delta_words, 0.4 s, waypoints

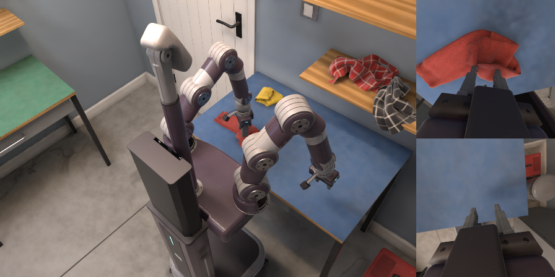R 340 1154 729, 22 95 21, 70 0 -72, 40. L 55 1258 1106, 0 100 0, 25 0 -97, 40. Base. Camera 2066, -7 76 65, 100 9 0

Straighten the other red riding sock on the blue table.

L right 1 down 19 near 1 cw 3 B500500500
